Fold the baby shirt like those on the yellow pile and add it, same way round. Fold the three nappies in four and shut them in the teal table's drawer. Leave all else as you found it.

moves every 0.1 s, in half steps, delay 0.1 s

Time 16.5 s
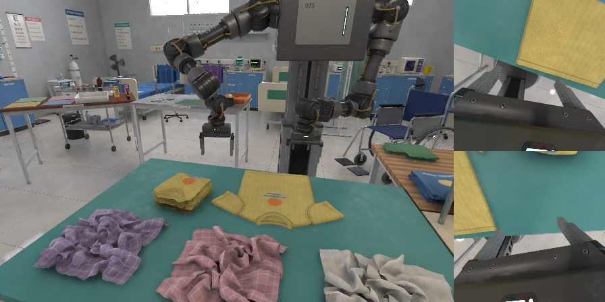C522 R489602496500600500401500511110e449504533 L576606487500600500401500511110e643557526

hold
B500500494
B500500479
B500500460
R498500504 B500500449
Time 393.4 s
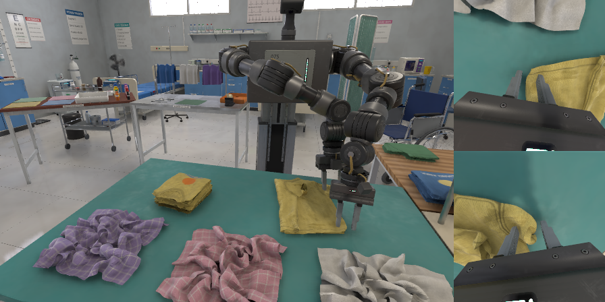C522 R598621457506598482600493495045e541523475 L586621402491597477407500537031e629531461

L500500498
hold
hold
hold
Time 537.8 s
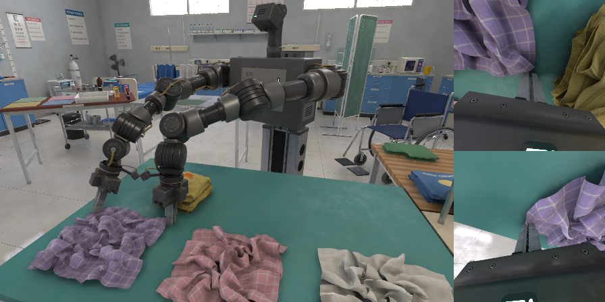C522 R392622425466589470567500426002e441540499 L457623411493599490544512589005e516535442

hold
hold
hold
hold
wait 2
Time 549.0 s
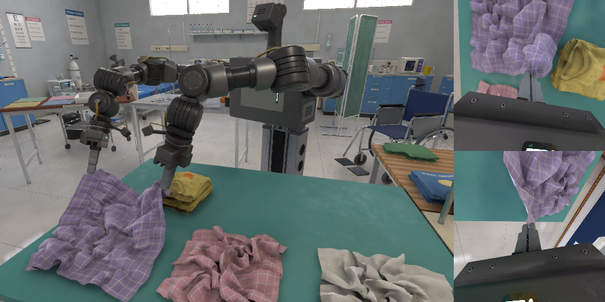C522 R393588429484589457523461411002e422518518 L456588404467595497534515593002e539511419

R499442513490524476500 L506442494497504511500
R500438514490526473500 L506436494497504511500
R499434516490528473500 L507432493497504511500
R499432516491528472500 L506432494499504513500
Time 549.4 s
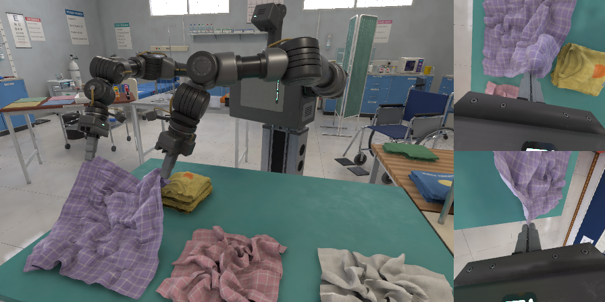C522 R392578431491588453504453412002e419514523 L457578404461592496535519592002e545506416

R499434516493528470500 L504434496499504513500
R499436516493526470500 L506438494497504511500
R499442513494524475500 L506442494496504510500
R499450513494520477500 L504450496496502510500
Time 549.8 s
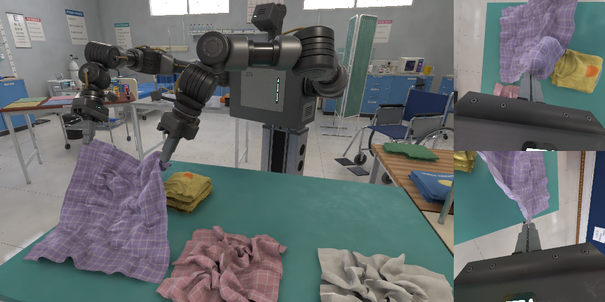C522 R392566434498586449479450416002e417510526 L458565402454589496536522591002e552501414

R499460510497516483500 L503460497497502509500
R500470508497512486500 L503470497
R501484504 L501484499500502503500
hold
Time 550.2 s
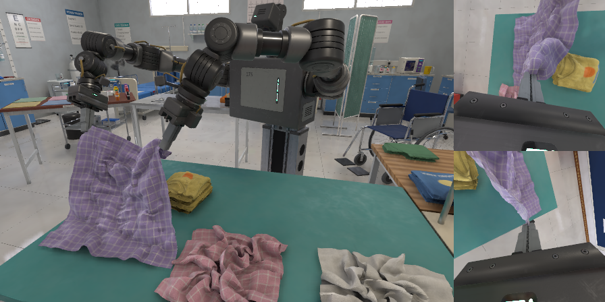C522 R392558436503585447464451421002e417507528 L459557402449586495536526590002e556498413

hold
L500500500
R500500500500502500500
hold
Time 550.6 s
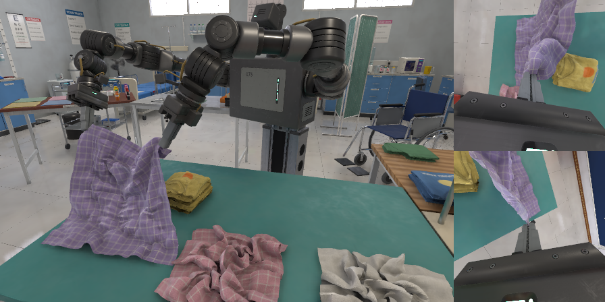C522 R392557436503584446463451421002e417507528 L459557401449586496536526589002e556498412

hold
hold
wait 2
L501496501
hold
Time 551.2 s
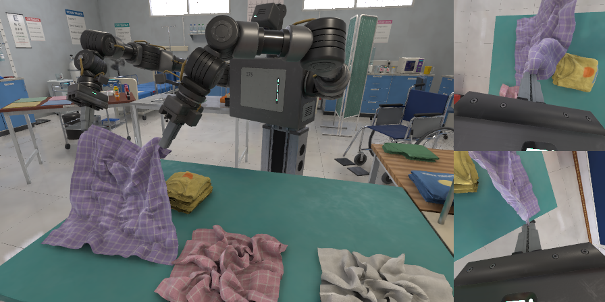C522 R392557436503584446462451421002e417507528 L459557401449586496536526590002e556498412

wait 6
R500498500 L500498500
R500490500e500488500 L500490500e501484501
R500476500e500474500 L500476500e501470501
R501456501e500456500 L501458501e501454501
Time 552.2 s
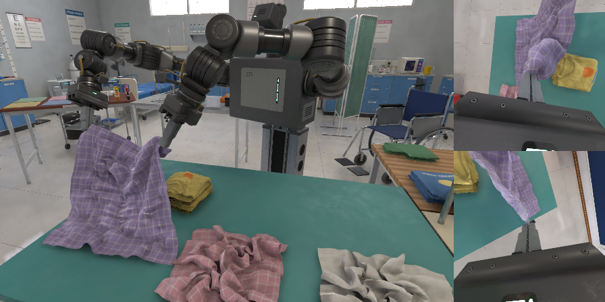C522 R392557436503584446462451421002e417506528 L459556402449586496536526590002e556497413

R501444501e503448500 L501446501e501448501
R501436501e504442499 L501436501e500444503
R500442500e503446497 L500442500e500448503
R500450500e501450499 L500450500e500452500
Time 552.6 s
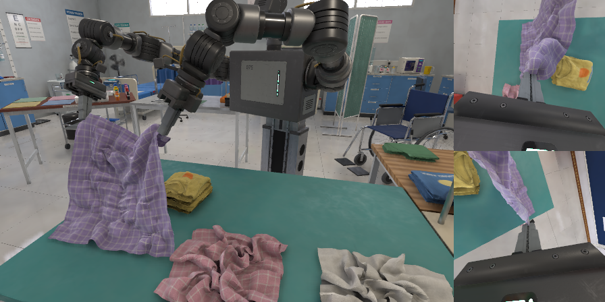C522 R392547436503584446462451421002e417497528 L459547402449586495536526590002e556488413

R500454500e500452500 L500454500e500452500
R500454500e500454500 L499454501e500454500
R500454500e500456500 L500456503e500454500
R501454501e500456500 L501456501e501456499
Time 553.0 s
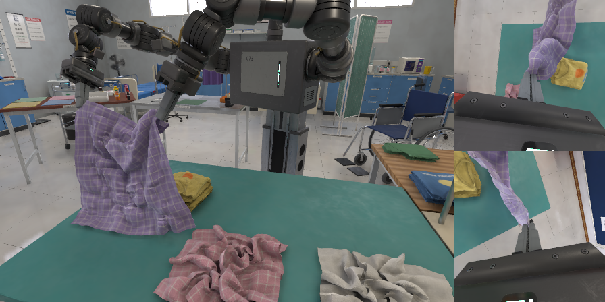C522 R392538436503584446462451421002e417488528 L459537401449586496536526590002e556478413

R500458500e499456501 L500458500e501456499
R500466500e496460504 L501464499e501460496
R500480500 L500480500
hold
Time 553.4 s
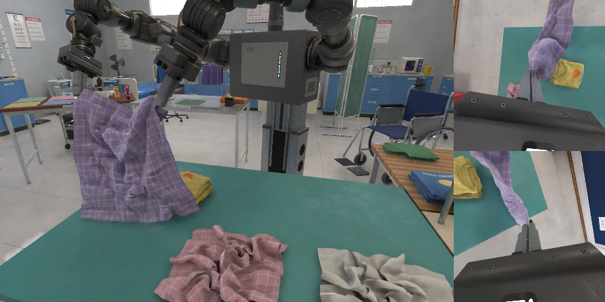C522 R392530436503584446462451421002e417480528 L459529402449586495536526589002e556470413

hold
hold
hold
hold
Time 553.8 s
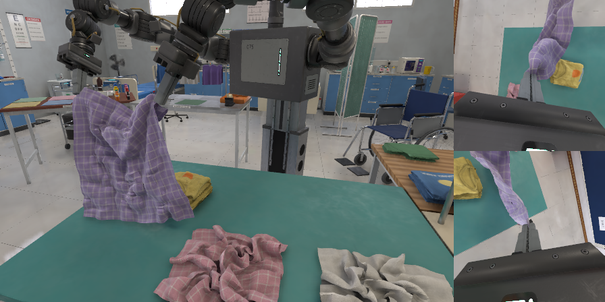C522 R392530436503584446462451421002e417479529 L459529402449586496536526590002e556469413

hold
hold
R500490503499500499500 L504492499501500501500
R500482506497500494500 L508482497501502504500
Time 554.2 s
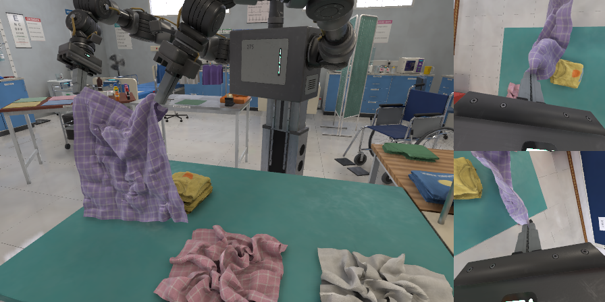C522 R392529436503584446462451421002e417479528 L459529402449586495536526590002e556469413

R499468510497502492500 L513470496503504506500
R499460513496502490500 L517462497504506507500
R499452516494504489500 L520454497507506507500
R499452518494504486500 L523450494507506507500
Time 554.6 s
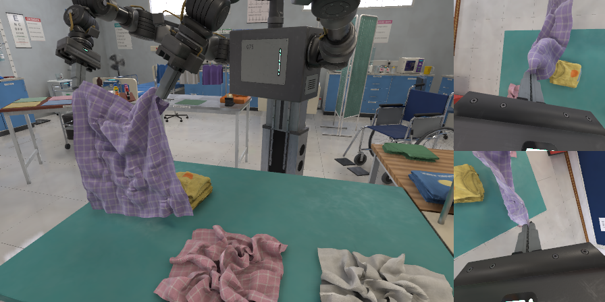C522 R392525438506583445459451423002e417476530 L461524401446584498537526589002e560468412

R499446518494504483500 L524448493506508508500
R500446520494502483500e504470510 L525448494506508508500
R502446518496502484500e506464514 L525448494506508508500
R504448518496502484500e504464518 L525448494507506507500
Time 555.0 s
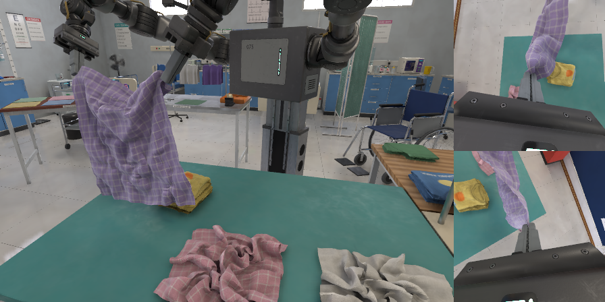C522 R391515441513580441453453425002e417472532 L465515400442581504540524588002e567466410

R506448520496504484500e504466516 L525448494507508507500
R506448523497504483500e506468517 L528448494507508507500
R506446525498504482500e509466514 L528446494507508510500
R509444528500502480500e513466510 L531444494507508510500
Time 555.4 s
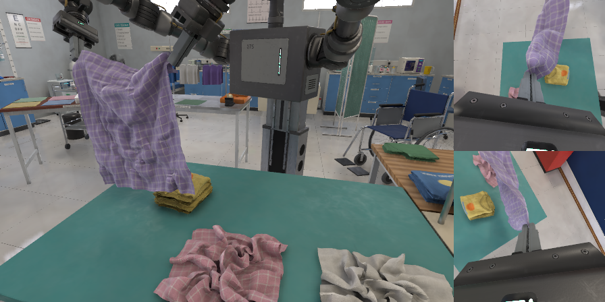C522 R392506445519577439447456427002e418466535 L470506399439578510543522588002e572463409

R513442530500502480500e513466510 L535444493509508508500
R514444528500502480500e511466511 L537444494507508507500
R512450528501502482500e509470514 L532448496507508507500
R509456525500502483500 L525456497506508506500
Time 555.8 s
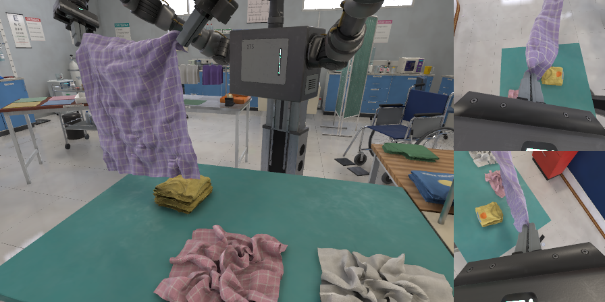C522 R394495450528574438441463428002e420459537 L476495397435574517546520586002e579460409

R507466521500500486500 L520464497504506504500
R506474514500500489500 L514474497503504503500
R506486508 L510486499503502503500
hold
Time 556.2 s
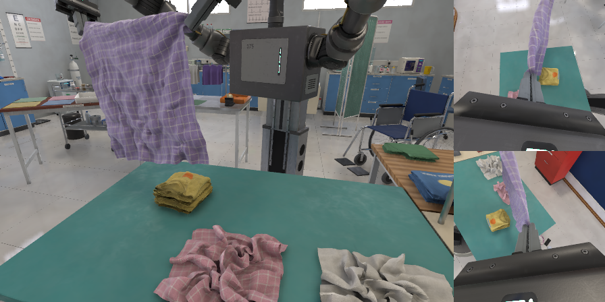C522 R396488454535571438437469429002e422455539 L480488397433571522549519585002e582458410

hold
R499500501
hold
hold
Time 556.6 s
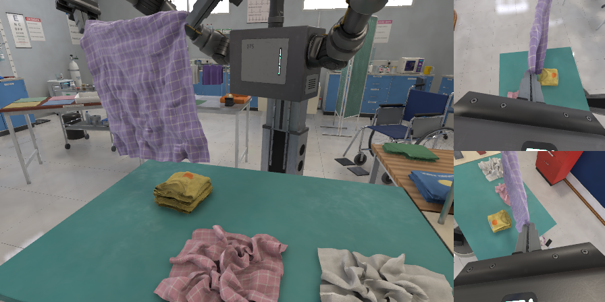C522 R396487454535571439437469429002e422455539 L481487397433571523549519585002e582458409

L501500499 E502488
E506465
E510440
E512431
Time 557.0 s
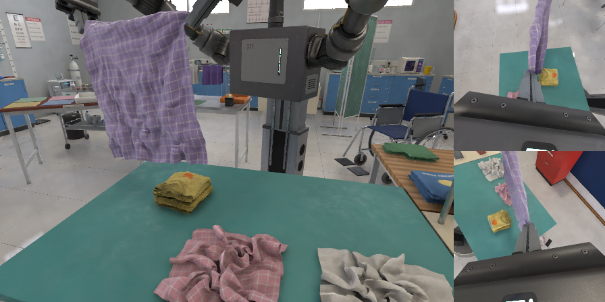C522 R396487454535571439437469429002e422455539 L481487397433571523549519585002e582458409

E509444
hold
hold
hold
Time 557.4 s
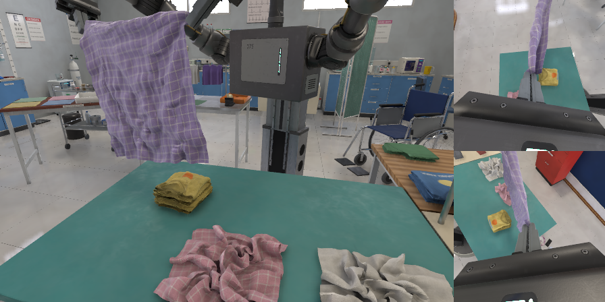C522 R396487454535571439437469429002e422455539 L481487397433571523549519585002e582458409

hold
hold
hold
hold
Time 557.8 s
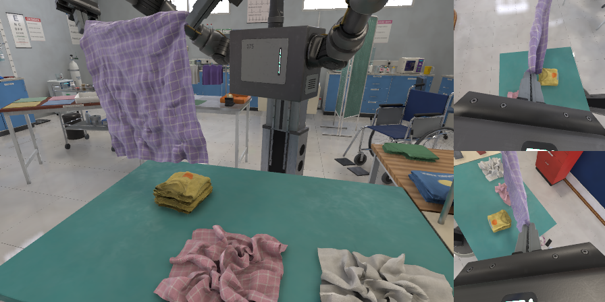C522 R396487454535571439437469429002e422455539 L481487397433571523549519585002e582458409

hold
hold
hold
hold
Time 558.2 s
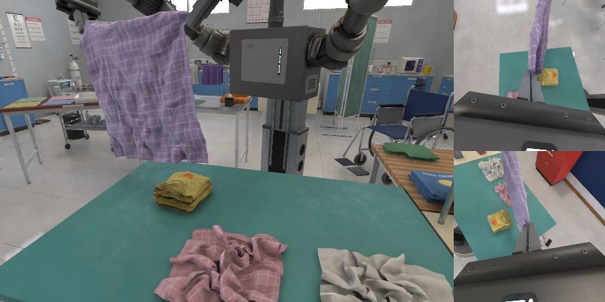C522 R396487454535571439437469429002e422455539 L481487397433571523549519585002e582458409

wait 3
B492500500
B477500500
R503496506 B460500500
B451500500
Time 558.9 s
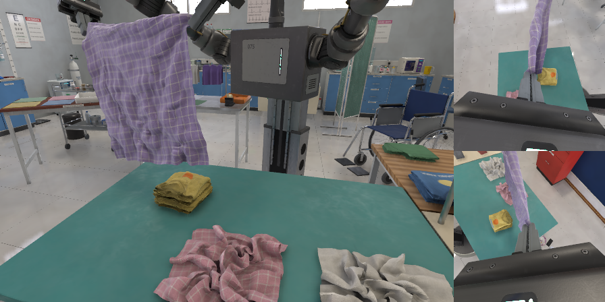C522 R398489457536571439437470428002e424455542 L483489399433571524549518585002e585458412

B450500500
B458500500
B473500500
B490500502
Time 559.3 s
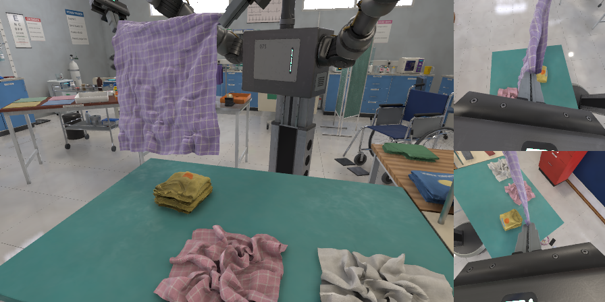C522 R414485476535570438437468429002e436455557 L499485419432570523549520585002e597458427

B499500512
B498500528
R502502496 L503500494 B494500544
R523482512 L526486512 B491500557
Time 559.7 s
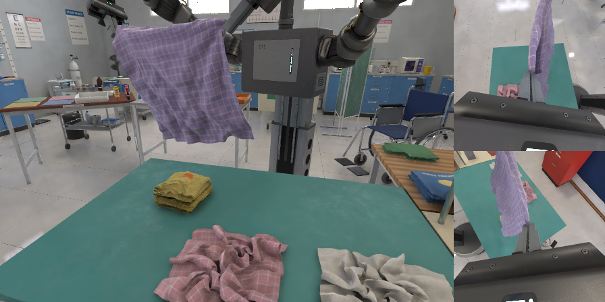C522 R414490464539570441440471425002e439455554 L502489411433571520545518587002e603458430

B489499566
L526490518 B487499575
R509500511 B487499578
B488499574
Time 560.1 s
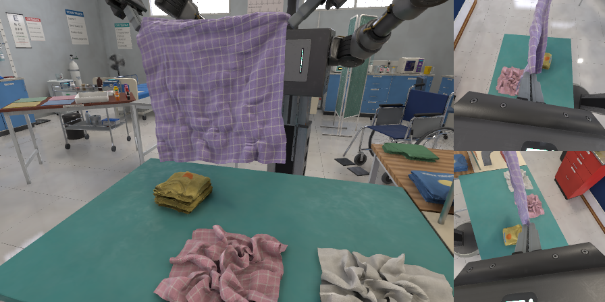C522 R444485444549570448456469416002e445454535 L541486408429570506527520594002e632458442

R484520481 B489499571
B491499563
B493500551
R504490511 L506492511 B494500537
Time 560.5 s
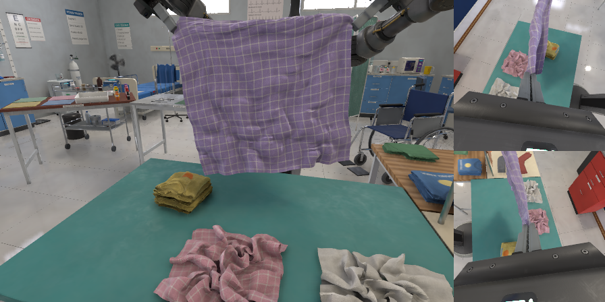C522 R471488421558571460473470408002e458455512 L573488405430571493509518598002e657458460

R498492513 B496500522
R489500505 L491496505
R483506498 L486502495
hold
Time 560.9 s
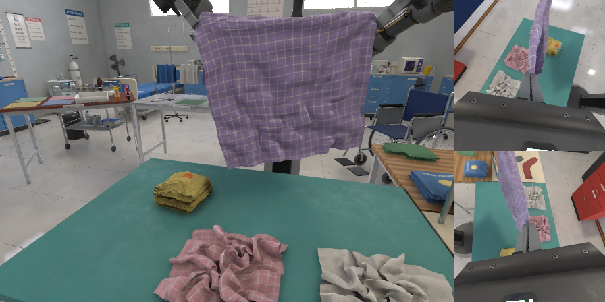C522 R481487419560571462478469407002e463455505 L584487409430570488503519598002e666458468

R498502499
hold
L508496506
hold
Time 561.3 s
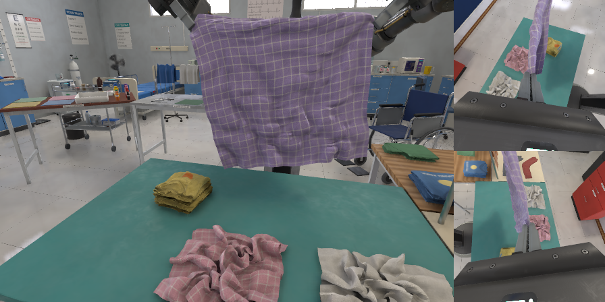C522 R480487418560571462478469407002e463455505 L582487408430571489503519598002e665458467

hold
hold
hold
hold
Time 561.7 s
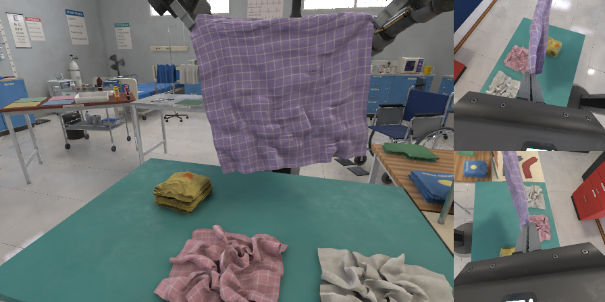C522 R480488418560570462478470407002e463455505 L582487408430571489503519598002e665458467

hold
hold
hold
hold
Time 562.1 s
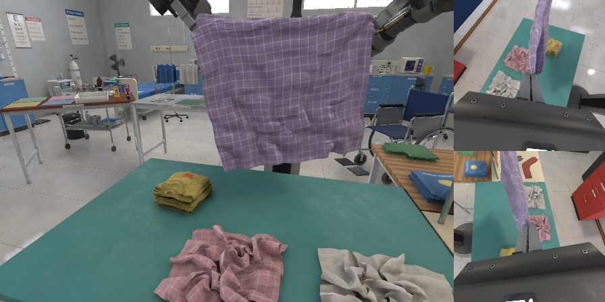C522 R480487419560571462478469407002e463455505 L582487408430571489503519598002e665458467

L500500500
hold
hold
hold
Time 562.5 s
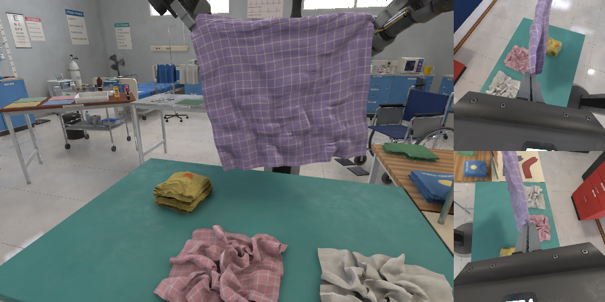C522 R480487418560571462478469407002e463455505 L582487408430571489503519598002e665458467

hold
hold
hold
hold
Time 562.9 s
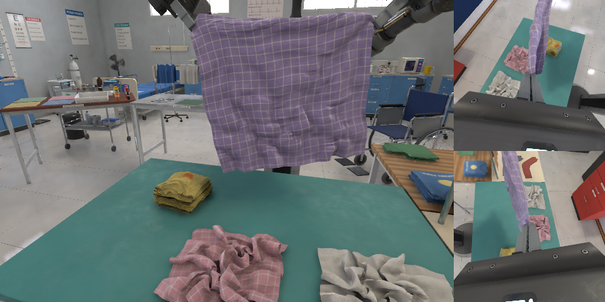C522 R480487418560571462478469407002e463455505 L582487408430571489503519598002e665458467

hold
hold
hold
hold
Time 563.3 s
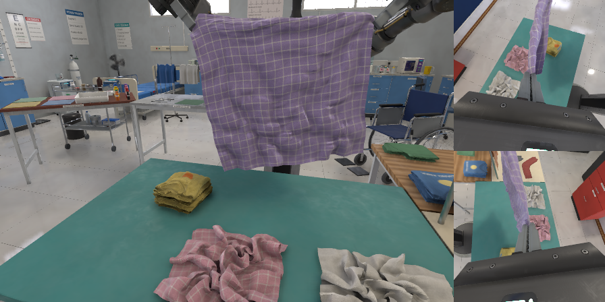C522 R480487418560571462478469407002e463455505 L582487408430571489503519598002e665458467

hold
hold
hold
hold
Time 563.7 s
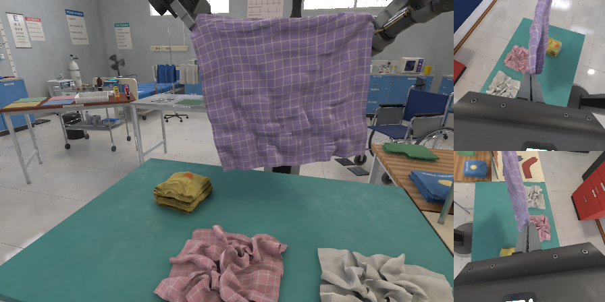C522 R480487418560571462478469407002e463455505 L582487408430571489503519598002e665458467

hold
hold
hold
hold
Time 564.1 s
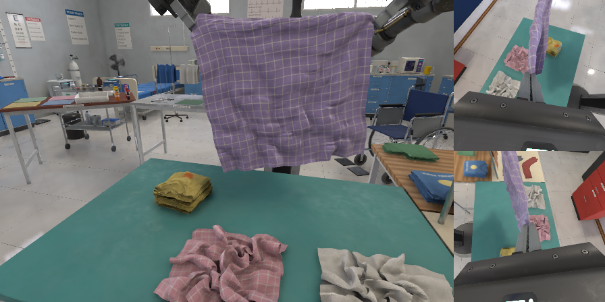C522 R480487418560571462478469407002e463455505 L582487408430571489503519598002e665458467

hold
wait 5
E500502
E500517
E500537
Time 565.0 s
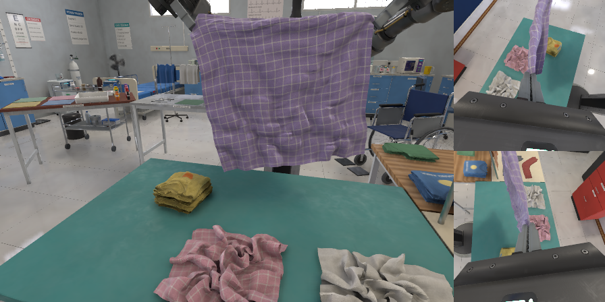C522 R480487418560571462478469407002e463455505 L582487408430571489503519598002e665458467

E500550
E500542
hold
hold
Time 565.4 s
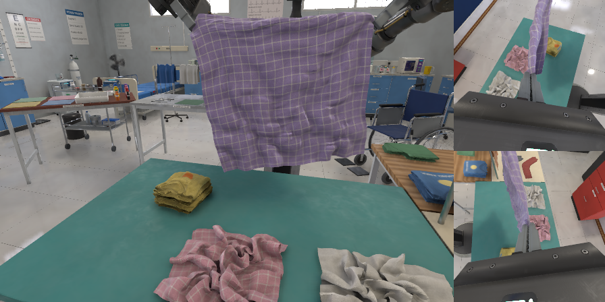C522 R480487418560571462478469407002e463455505 L582487408430571489503519598002e665458467

hold
hold
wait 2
R506508499500502500500 L504510493498502499500
R514516497500504502500e481510507 L508524483
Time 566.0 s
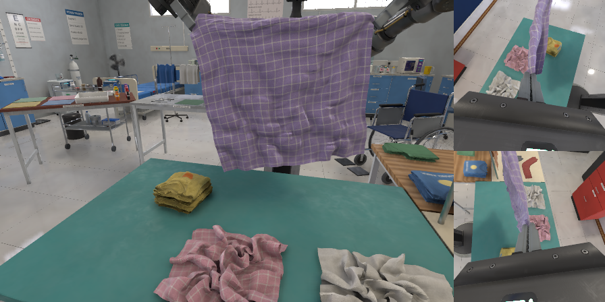C522 R480487418560571462478469407002e463455505 L582487408430571489503519598002e665458467

R519526495501506504500e472514511 L510538475497504497500
R523530494503506503500e471518509 L512546468495504495500
R525536494503506503500 L514550465494504493500
R527540493501508506500 L516556465492504494500
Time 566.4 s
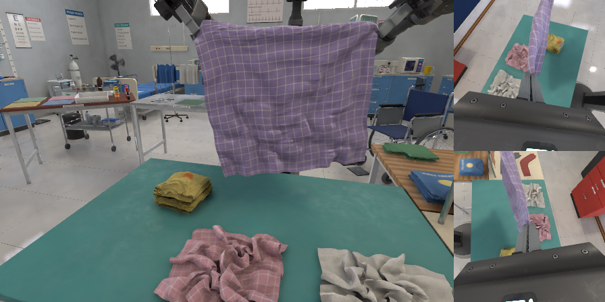C522 R483491418558572461475470408002e459458507 L584493404431572489506521598002e664460466

R529544493501508506500 L518564464494504493500
R531546492501508506500 L517568463492504492500
R531550492503508505500 L517568463492504492500
R531550492503508505500 L518570464494504491500
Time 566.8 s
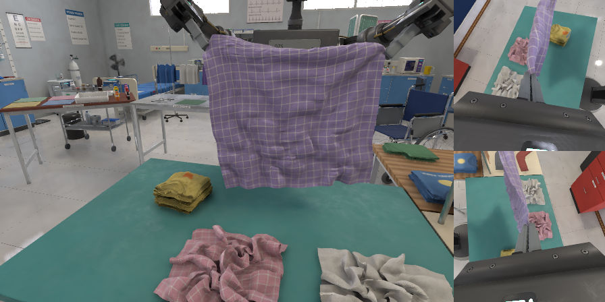C522 R488499416553574459472470409002e455463507 L587505397434574488510525596002e662464463

R527552493503508505500 L516570467494504491500
R525552494502508508500 L515570469494504491500
R521552495502508508500 L514568474494504493500
R519550495502506508500 L511564479496504493500
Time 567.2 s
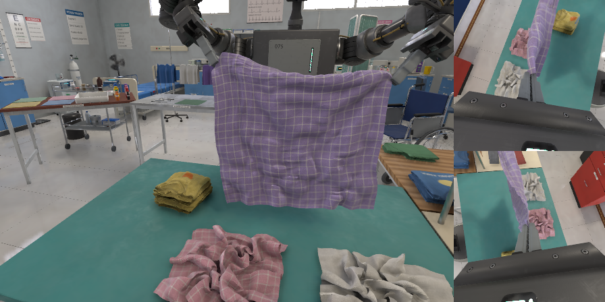C522 R494509414548577458468471410002e453469505 L590518391438577487514528595002e659470460

R514546497501504506500 L509560485496502493500
R510544499501502506500 L506554490498500492500
R505542503503502505500 L503548497499500494500
R504540507 L501542504499500494500
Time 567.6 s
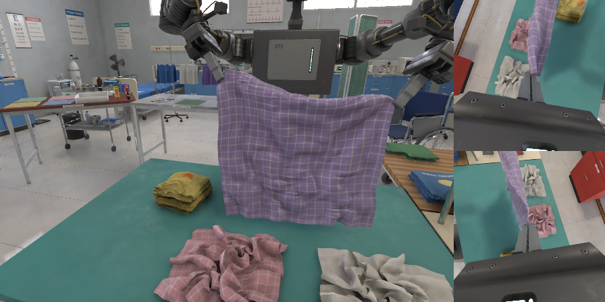C522 R497518414543580457467470411002e453473503 L592530388441580486517529594002e657475458

R503538512503500505500 L503540512500500494500
R504536517505500505500 L506538517502500493500
R505536521505500505500 L506538523502500493500
R507538527507500504500 L506540525502500493500
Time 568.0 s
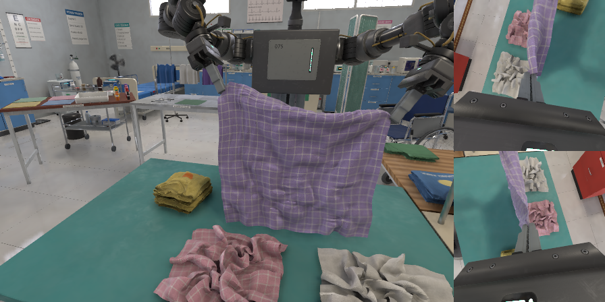C522 R497526415540582459467471410002e452476503 L592537389445582486519528594002e658478457

R508540533507498502500e486512510 L508542533503500495500e528510503
R510542541507498502500 L510544541505500495500
R513546552509498504500 L516546554504500493500
R519548565509498504500 L519548565506502492500
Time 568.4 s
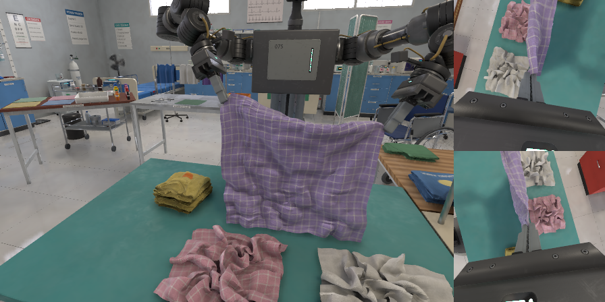C522 R499533421539585463468475409002e449479504 L594545395448584488519526595002e663480458

R521550575511498503500 L521550575506502492500
R523550583511498503500 L523552583508502492500
R524550587511498503500 L524552587508502492500
R525550591511498501500e475518523 L525552589508502492500
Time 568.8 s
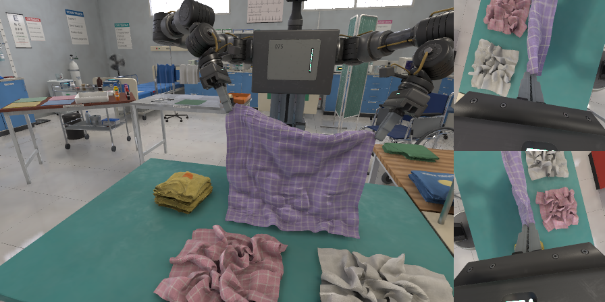C522 R503543434537588469469480407002e444483508 L597555408452587492521521595002e672484460

R523550591511498501500 L525552589509502494500e541516516
R522550587511498501500 L524550587509502494500
R524550585511498501500 L524552587509502494500
R524552587511498501500 L524554587506502492500
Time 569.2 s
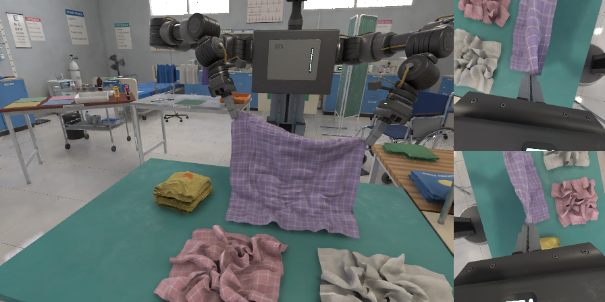C522 R507552451535590474471485406002e440487512 L602564424456590497523515596002e681487463

R525554591511498501500 L525556591506502492500
R527558596511498503500 L527558596509502494500
R528558600511498501500 L528556600509502494500e533526516
R528558600511498501500 L528556600509502494500e524524514
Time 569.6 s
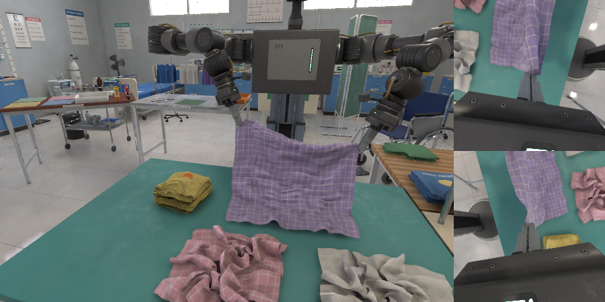C522 R512562467534592481472491405002e437492514 L607575441461592501525510596002e687493466

R527556596511498501500 L527554596507502494500e524524514
R526554592511498501500 L526554592507502494500
R523548583509498502500e508526490 L523548583507502494500
R521540573506498500500e508522490 L520540571
